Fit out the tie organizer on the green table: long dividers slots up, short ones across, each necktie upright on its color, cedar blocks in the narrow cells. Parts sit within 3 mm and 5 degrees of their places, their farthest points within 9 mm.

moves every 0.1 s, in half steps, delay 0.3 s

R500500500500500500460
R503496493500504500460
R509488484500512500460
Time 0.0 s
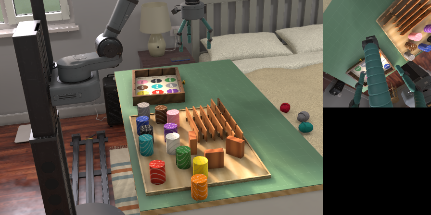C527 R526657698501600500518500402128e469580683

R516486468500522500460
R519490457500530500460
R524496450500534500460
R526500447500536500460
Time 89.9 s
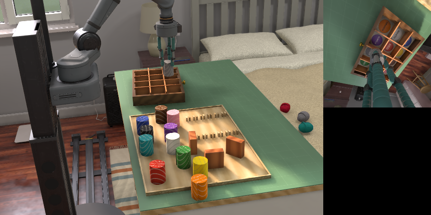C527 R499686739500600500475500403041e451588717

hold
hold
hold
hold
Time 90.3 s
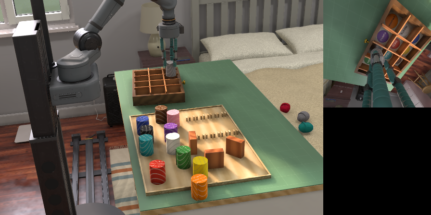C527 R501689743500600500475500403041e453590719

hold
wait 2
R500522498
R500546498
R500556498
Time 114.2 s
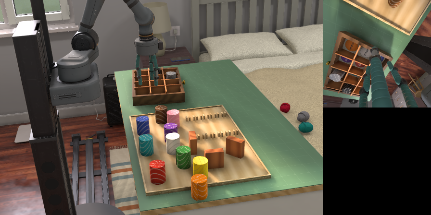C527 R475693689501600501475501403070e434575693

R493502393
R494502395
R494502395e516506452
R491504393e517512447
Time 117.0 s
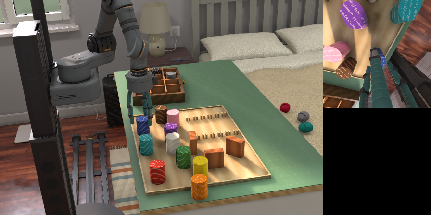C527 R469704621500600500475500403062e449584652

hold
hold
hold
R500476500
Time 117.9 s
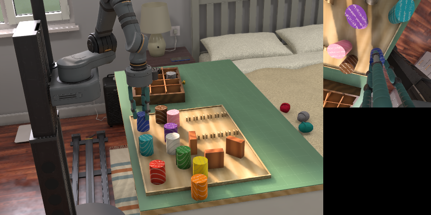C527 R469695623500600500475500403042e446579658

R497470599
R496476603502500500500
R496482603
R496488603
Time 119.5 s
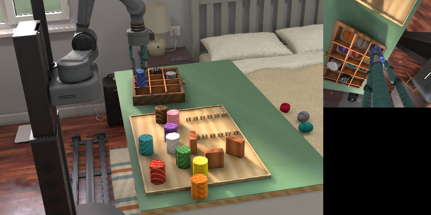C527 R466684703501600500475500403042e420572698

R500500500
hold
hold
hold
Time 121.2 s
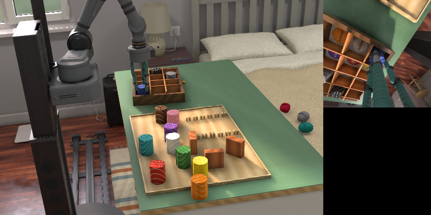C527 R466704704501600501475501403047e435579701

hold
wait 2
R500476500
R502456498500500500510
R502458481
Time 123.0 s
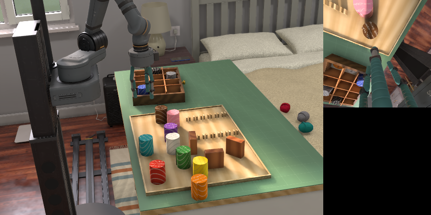C527 R472693655501600501475501403069e438576678

R514498395
R514498395
R512500395
R512502395
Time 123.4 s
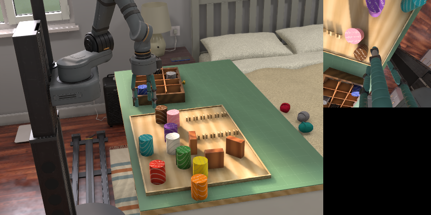C527 R474693631501600501475501403069e446578664

R514500395
R514500395
R514502395e519532426
R512502395e521536426
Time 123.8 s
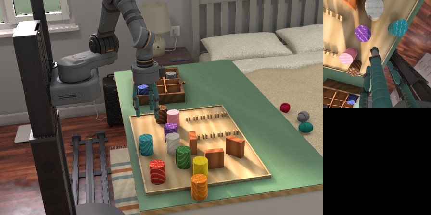C527 R477693608501600501475501403069e452583647

R512502395
R514502393
R514504393
R514504395
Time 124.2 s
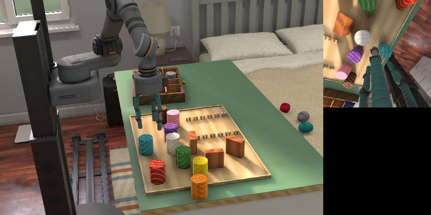C527 R480693584500600501475501403069e457590630

R512504395
R513504397
R513506401
R512506414
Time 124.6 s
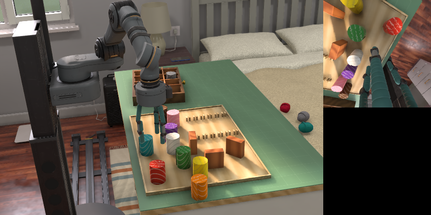C527 R482694561500600501475501403069e461598611

R509508428
R506512454
R503514475
R502508489498500500500
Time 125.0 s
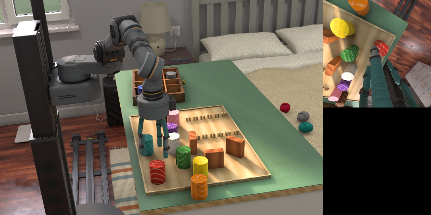C527 R484695542500600501475501403069e462606594

R502502498
hold
hold
hold
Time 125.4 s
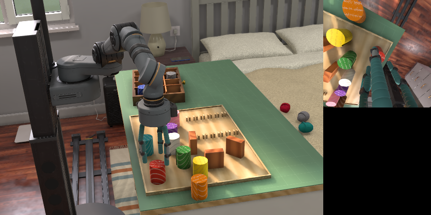C527 R485697538500600500475500403069e463609591

R497516497
R494532493
R494534493
R497528497
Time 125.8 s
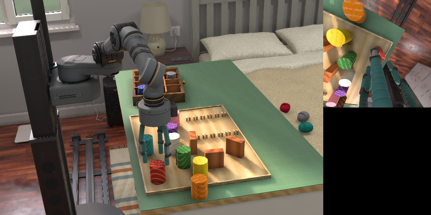C527 R485698538500600500475500403069e463609591

R500516500
hold
hold
R500500500500500500472
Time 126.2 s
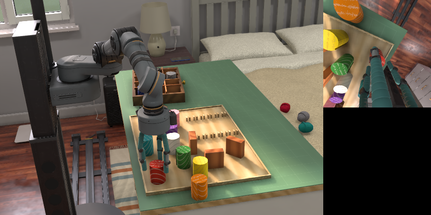C527 R484704537500600500475500403069e463613590

hold
hold
hold
hold
hold
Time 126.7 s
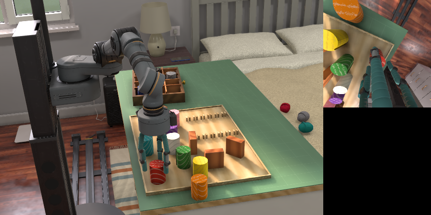C527 R484704537500600500475500403062e463613590

hold
hold
hold
hold
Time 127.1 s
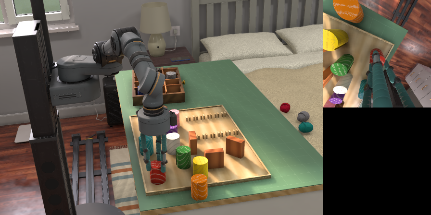C527 R484704537500600500475500403041e463613590

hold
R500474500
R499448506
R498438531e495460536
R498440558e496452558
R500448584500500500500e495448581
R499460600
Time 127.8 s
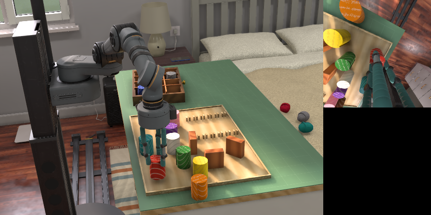C527 R484696540500600500475500403041e462607593

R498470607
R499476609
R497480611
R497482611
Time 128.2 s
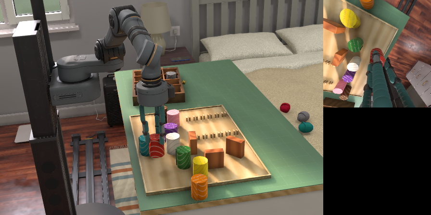C527 R484686560501600499475499403043e460595613

R499484611
R499488611
R497490611
R498490613
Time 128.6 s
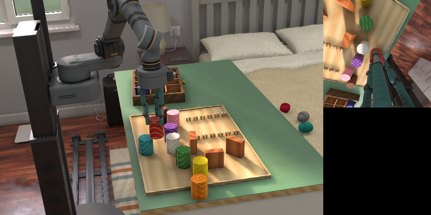C527 R484682584501600499475499403041e457586633

R500490613
R499492611
R499494609
R499494609
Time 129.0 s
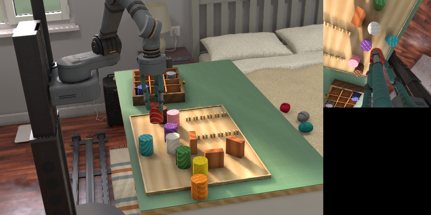C527 R484680609501600499474499403041e452580652

R497494609
R497496611
R499498611
R499498609
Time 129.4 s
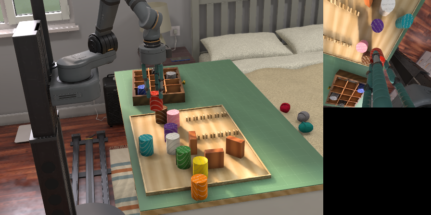C527 R484679633501600499474500403041e445575669

R499498609
R499498609
R499500609
R499502609
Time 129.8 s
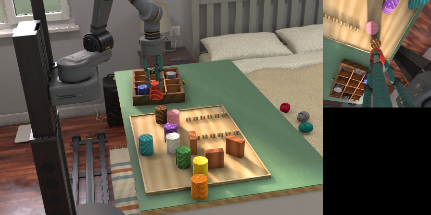C527 R484678657501600500474500403041e438573682

R499502609
R499502609
R499504609
R501506608e492512541
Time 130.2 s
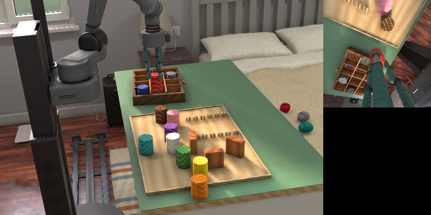C527 R483678682501600500475500403041e433573691

R500508606
R498510603
R499512590502500498500
R501516571
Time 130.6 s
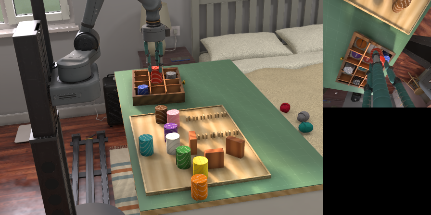C527 R483680706501600500475500403041e432576700

R501520545
R501522522
R502514508
hold
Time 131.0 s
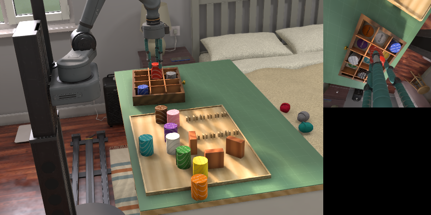C527 R483683722501600500475500403041e434578707

hold
hold
hold
R502518500
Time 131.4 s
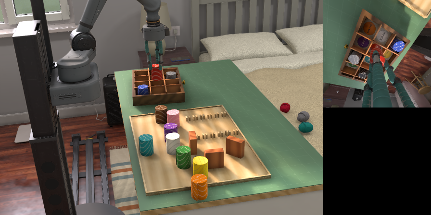C527 R483685723502600501475501403041e435579708

R500538502
R500552502
R500558500
R500552500
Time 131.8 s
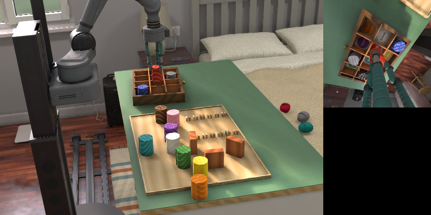C527 R483689723501600501474501403041e437580708

R500542500
R500530500
R500520500502500500518
R500510500
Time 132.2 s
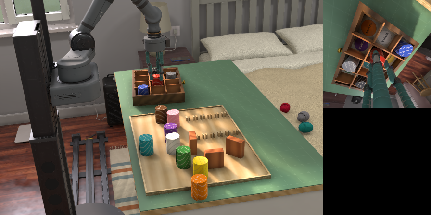C527 R484701723501600501475501403041e443585710

R500502500500500500500
R500500500
hold
hold
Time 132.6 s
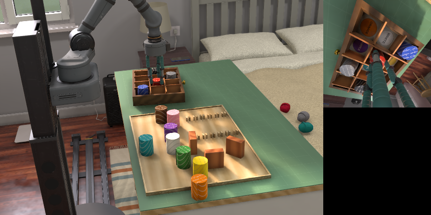C527 R484704723501600501474501403052e444586711

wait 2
R500478500
R502458498500500500510
R503456483500496500500
R503466465500490500500
